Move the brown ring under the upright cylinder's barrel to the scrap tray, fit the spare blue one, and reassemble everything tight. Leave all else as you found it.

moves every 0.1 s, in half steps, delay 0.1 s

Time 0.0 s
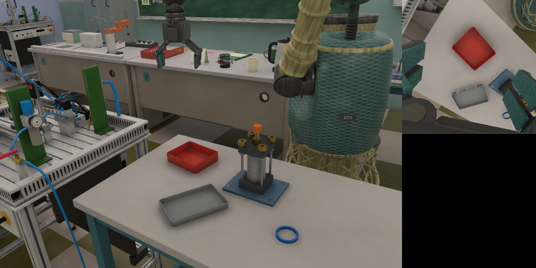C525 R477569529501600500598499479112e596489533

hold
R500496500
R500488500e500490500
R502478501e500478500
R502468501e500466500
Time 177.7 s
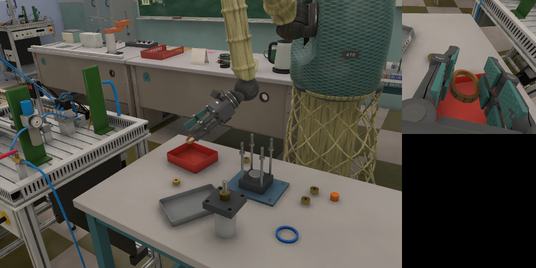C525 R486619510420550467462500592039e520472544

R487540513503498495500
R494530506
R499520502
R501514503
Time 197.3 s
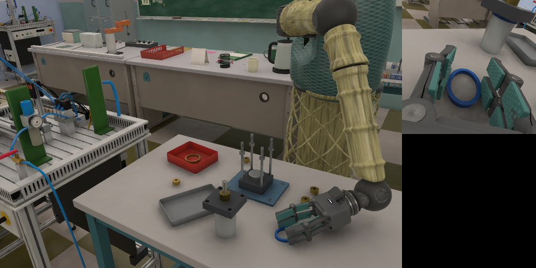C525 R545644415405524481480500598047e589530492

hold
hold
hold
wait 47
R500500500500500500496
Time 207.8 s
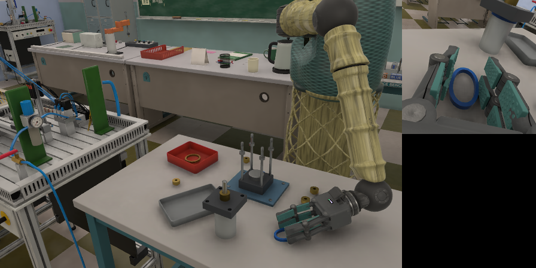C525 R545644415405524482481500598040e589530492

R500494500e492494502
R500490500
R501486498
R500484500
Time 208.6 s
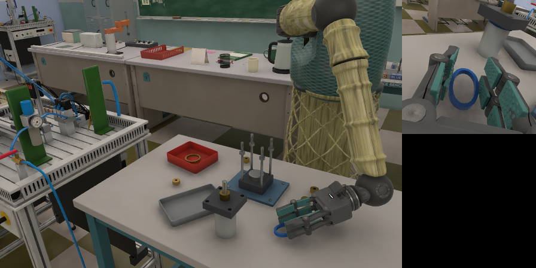C525 R545639415405524481481500598040e588526492

R501484498
R502490501
hold
hold
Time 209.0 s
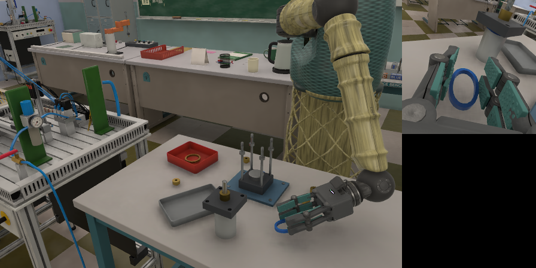C525 R545637415405524481481500598040e589524493

hold
R499490502
R499478502e494478506
R499462504e490466508
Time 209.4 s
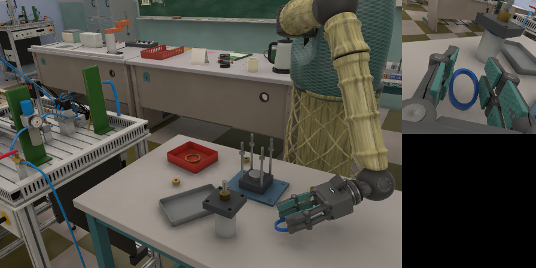C525 R545635415405524481481500598040e589523493

R498450506e492454512
R497438515e493438517
R495430526e496428521
R492426538500500500500e494418527
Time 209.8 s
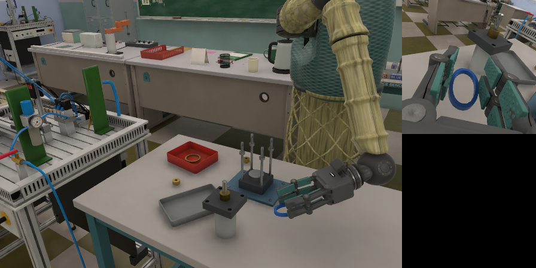C525 R545622419405524481480500598040e587509496

R490428548e492418531
R488434559e491420532
R486442565e490426534
R484450571e490432534
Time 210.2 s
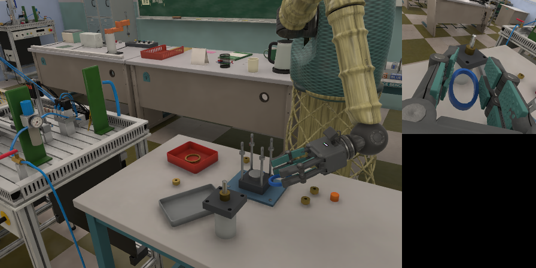C525 R543609429405525480480500598040e586495502

R484456576e490438534
R483462577e490442534
R483466580e490446534
R484472583e491450532
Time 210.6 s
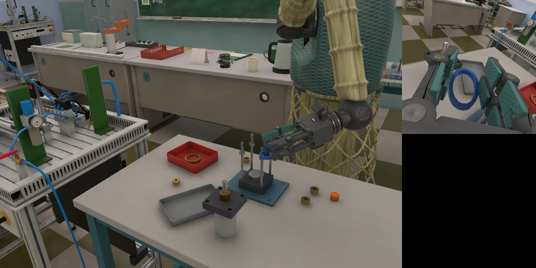C525 R539600445405525480480500598040e583481509

R483476580e492456531
R485482574e491466525
R488492566e491476521
R489508553e494494506
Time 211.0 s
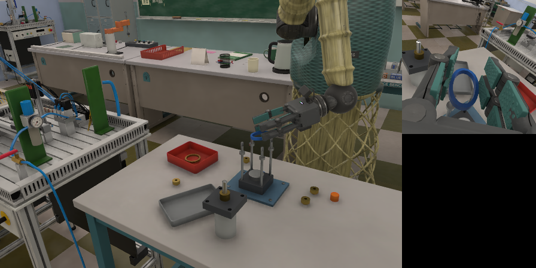C525 R536596464405525480480500598040e581469517

R492522538e497510493
R495534518e498524482
R498540506e500532478
R501536503e499530480
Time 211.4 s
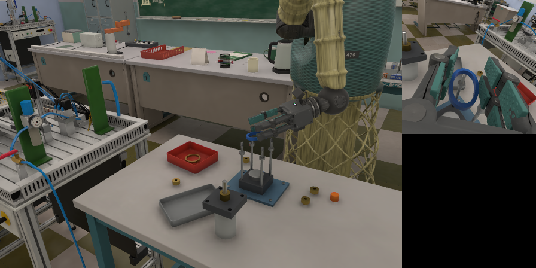C525 R535601469405525481480500598040e580472516

R502528501
R500520500
R500514500
hold
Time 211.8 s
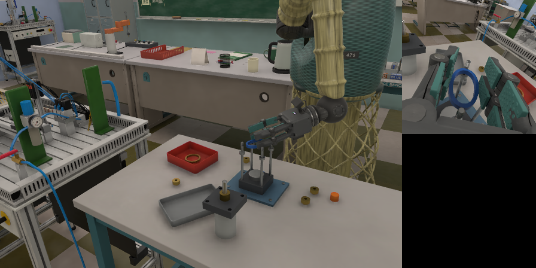C525 R535607469405525481480500598040e580478512

hold
hold
R502508501
R502518501
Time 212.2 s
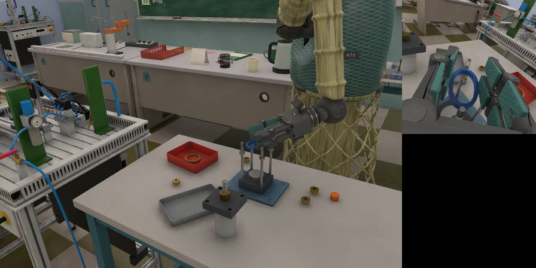C525 R535607469405525481480500598040e580478512

R502528501
R502532501e497528483
R502532501e495530482
R500534500e497530483
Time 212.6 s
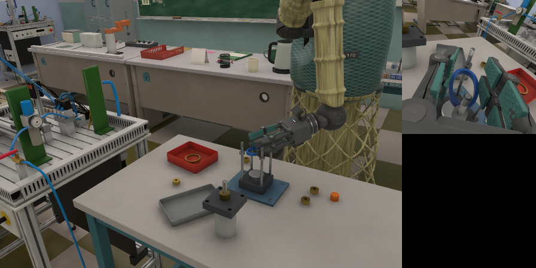C525 R535613469405524481481500598040e581482509

R500534500e499530483
R502534501e501530484
R502532501e500530486
R500532500e500532486
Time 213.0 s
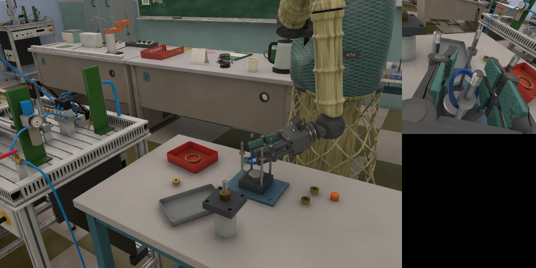C525 R535621469405524481481500598040e580489505

R500530500e499528487
R500526500
R500520500
R500512500
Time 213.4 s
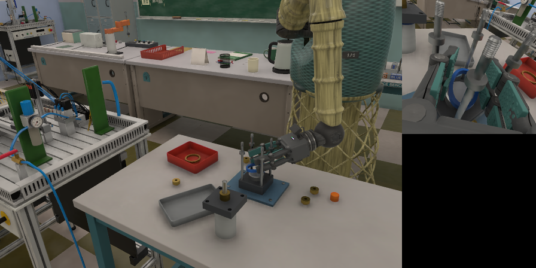C525 R535628469405524481481500598040e581496502

hold
hold
hold
R500504500500500500507
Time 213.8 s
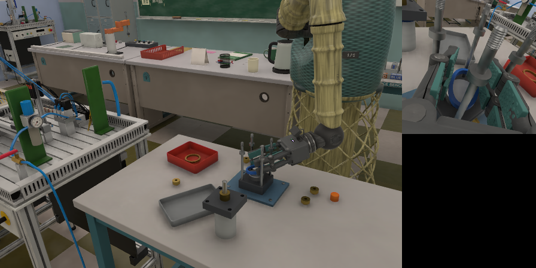C525 R535628469405525481480500598040e581496502

R498510499500500500515
R497508501
R497504501
R497504501
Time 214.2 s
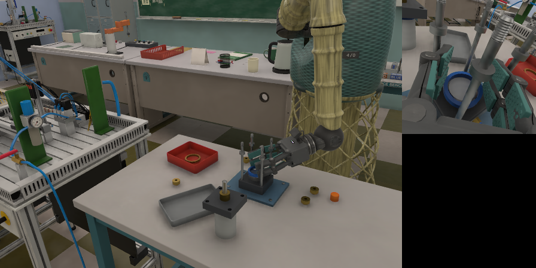C525 R535630469405524481480500598055e581498501

R497508501
R497510501
R497510501
R497508501
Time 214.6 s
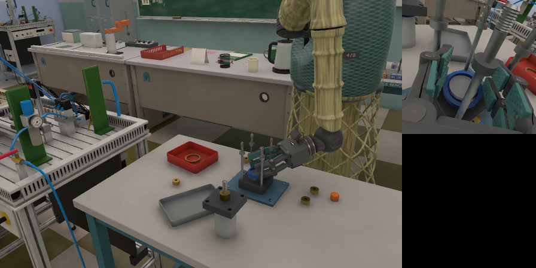C525 R535631469405524481481500598055e581499501

R497508501
R497510501
R497510501e492508497
R504508501e494506498
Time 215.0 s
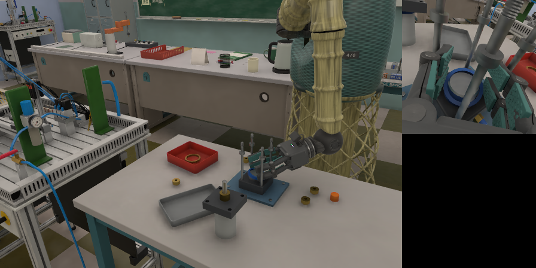C525 R535633469405524481481500598055e581501500

R512504503e501502498
R523500505
R530498505
R527500506
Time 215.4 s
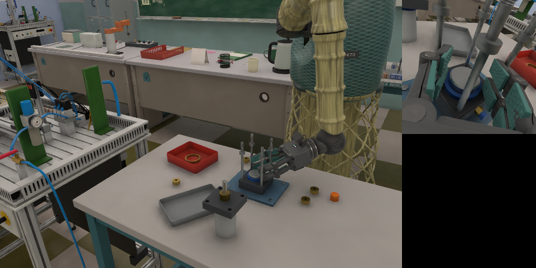C525 R538633470405524481481500598055e582501499

R519500503500500500510
R511500502
hold
R503498499
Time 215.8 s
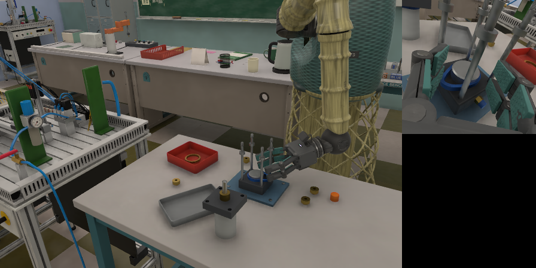C525 R541634471405524481481500598065e585501499

R503498499500500500512
R500500500
hold
hold
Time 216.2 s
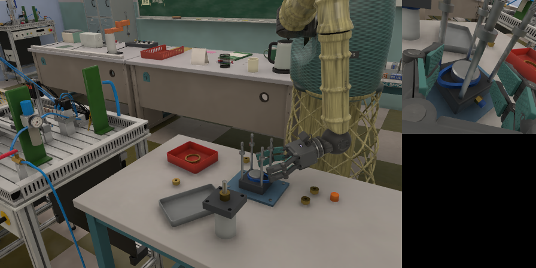C525 R541633471405524481481500598077e585501499

R500500500500500500510
hold
hold
hold
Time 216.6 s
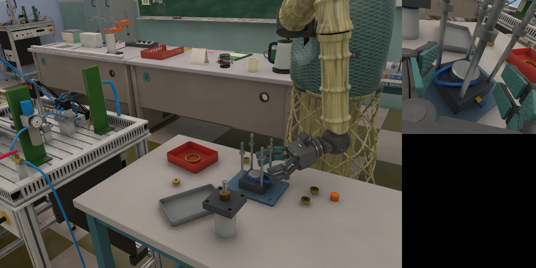C525 R541634471405524481481500598087e585502499

R503500499
R507498500
R511496502
R509496501
hold
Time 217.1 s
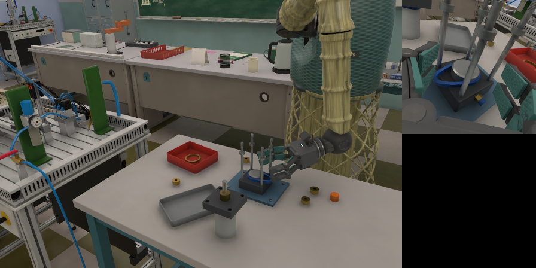C525 R542633471405524481481500598087e586501499

hold
hold
R496500499e487500501
R492502497500500500505e486502500
R489504498
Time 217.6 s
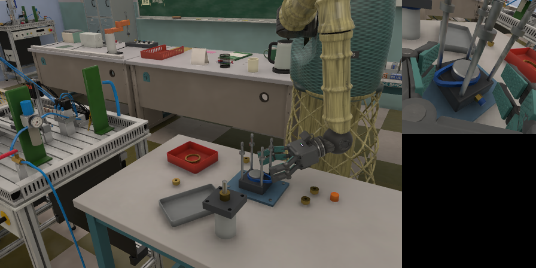C525 R542633471405524482481500598087e585501499

R489502498500498500510
R492500497
R494500498498500499506
R494502498
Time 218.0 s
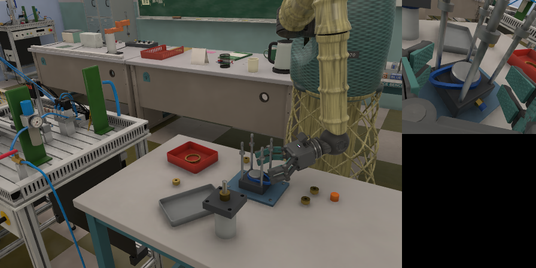C525 R540634470405524481480499598098e583502499

hold
hold
hold
R500500500
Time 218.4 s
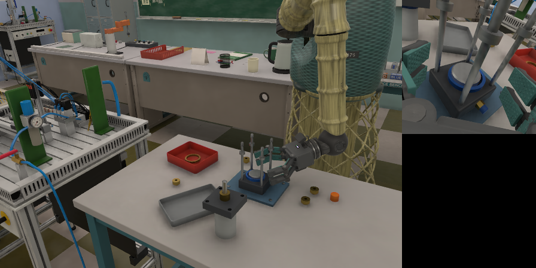C525 R539634470405524481481500598104e583502499

hold
R502498501
R514490504
R529482507
R542474509
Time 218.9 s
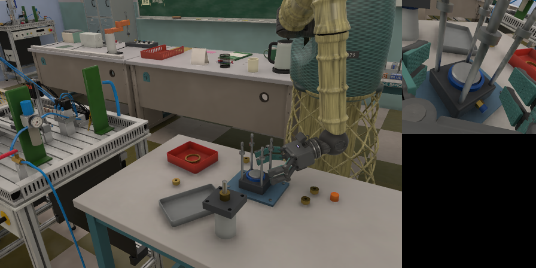C525 R540633470405525481481500598104e584501499

R549470508e522474510
R554466509501500498500e520468513
R558460510502500497495e522460517
R562444500502500489500e510440528
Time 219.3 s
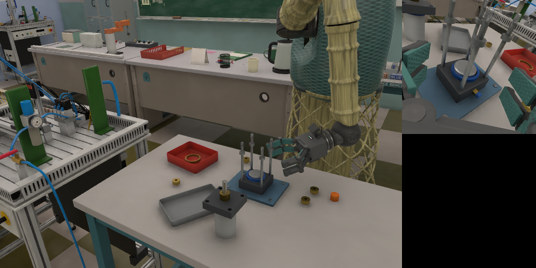C525 R552626472405526481480500598104e590493503

R558432485504502483492e488422540
R526426460505502477500e455420550
R491430437505500474494e427426553
R457438424504500472500e404442552
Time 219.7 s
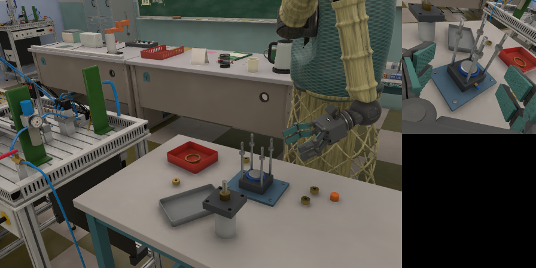C525 R561613469409536482481499598094e586480510

R436448415505500470494e389458549
R423458414506500468500e385476544
R417466415505500470494e388492539
R413476414504500469500e390510533
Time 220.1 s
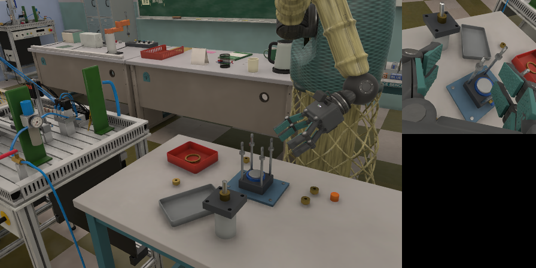C525 R550602451419556485481499598081e564471520

R412490416504500469495e395528525
R413512417505500470500e404548511
R422536425504498472496e416566497
R442560443502498475500e433572489
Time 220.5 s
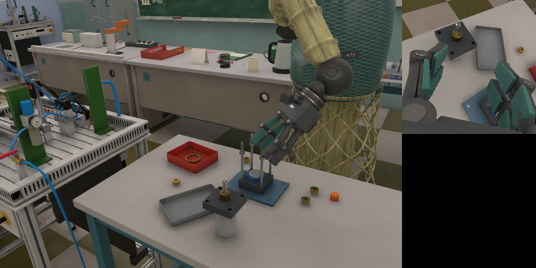C525 R529601431436576489481499598065e538481524

R461574465502498479500e452568485
R482564483502500487500e474550485
R493546493e487534487
R499528497
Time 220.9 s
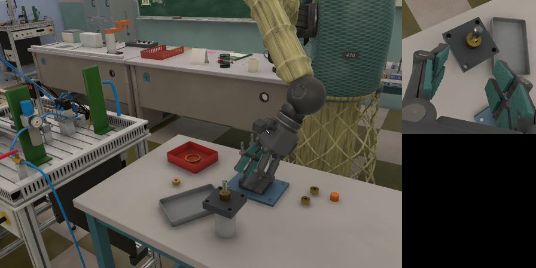C525 R522614424446584490481499598064e531492521

R500518500
R500508500
hold
R502500501
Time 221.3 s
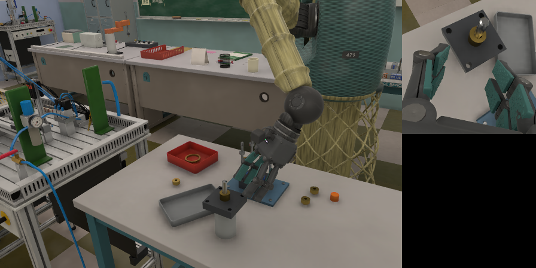C525 R522618424446584490481500598064e531493520

hold
hold
hold
R500514500
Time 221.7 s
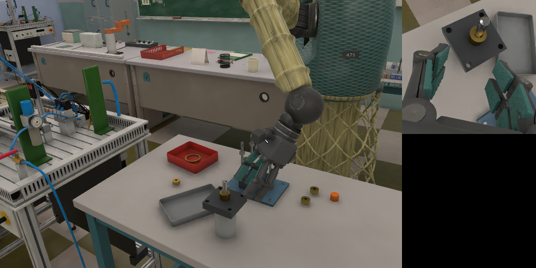C525 R522618424446584490481500598064e531493520

R502532501
R501552503
R497564501e498540482
R491562499
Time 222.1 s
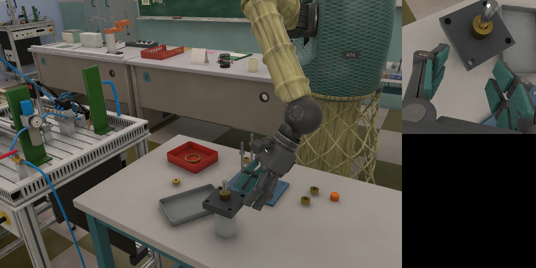C525 R522626424446583490481500598064e532497517

R484554499
R481542497
R481536497
R481528497
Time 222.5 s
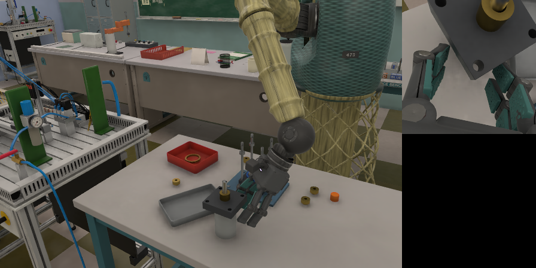C525 R518638423446584490481500598064e532506513

R484524499
R489516498
R494510498e492512502
R498504499
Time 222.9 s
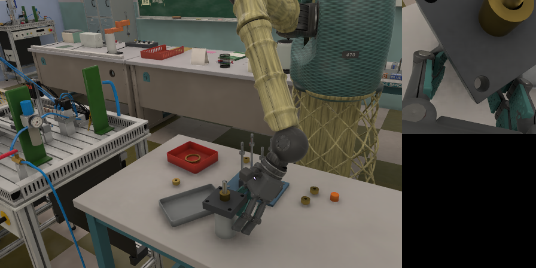C525 R515642423446584490481500598064e531510513

hold
hold
R502498501500498500478
hold
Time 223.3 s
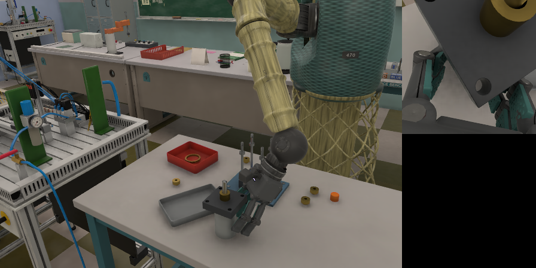C525 R515642423446584490481500598063e530510513

hold
hold
hold
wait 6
R500488500
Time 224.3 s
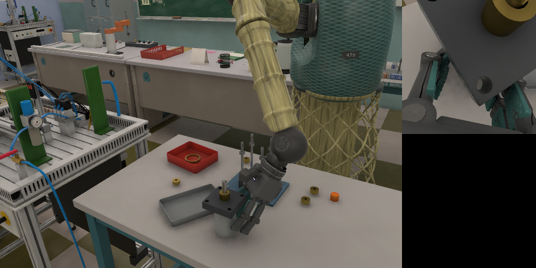C525 R515642423446584490480500598053e530510513

R500472500
R502448501
R506430506e496454521
R515408514e493440529
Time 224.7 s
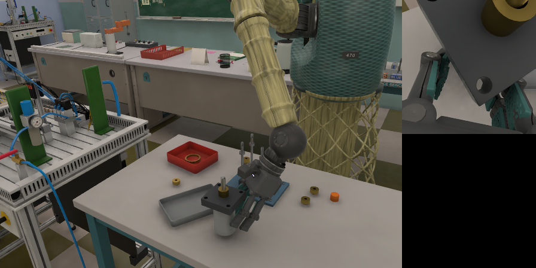C525 R515636423447584490480500598053e529504516

R520400525
R525402538
R531408551e498424547
R537416560e496428550
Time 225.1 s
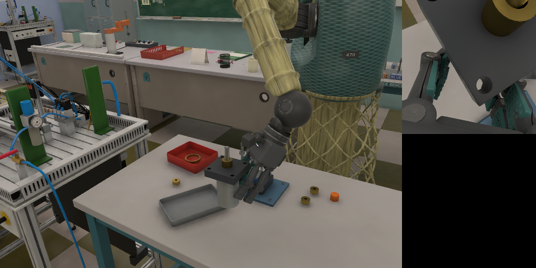C525 R518619428447584489480500598053e528492522

R542424568
R546434576
R550440581502502501500e506436549
R552448582e505446547
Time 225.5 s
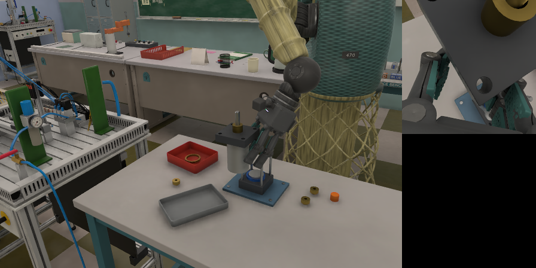C525 R528602445447584489480501598053e527473537

R551456583e508448546
R551464583e511452541
R548474577e511460534
R540494562e513476516
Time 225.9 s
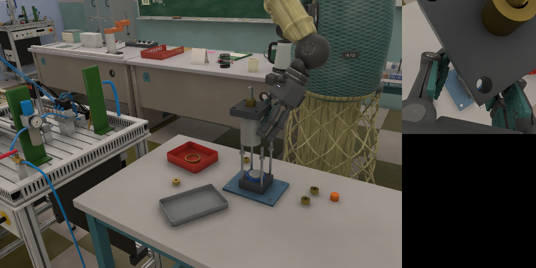C525 R537595460447584489481500598053e528465545

R530516546e513492499
R515534524e512508482
R505544511e509518472
R502546504e506524468
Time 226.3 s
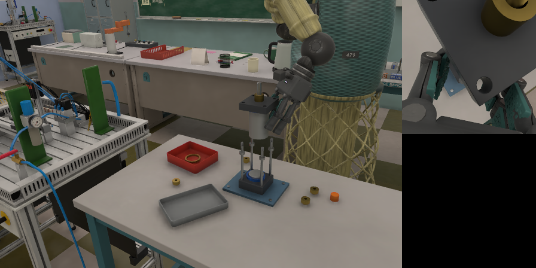C525 R543599470447584490481500598053e530464544

R503542502e508524469
R503542502e508524469
R502542501e510524471
R502542501e510526471
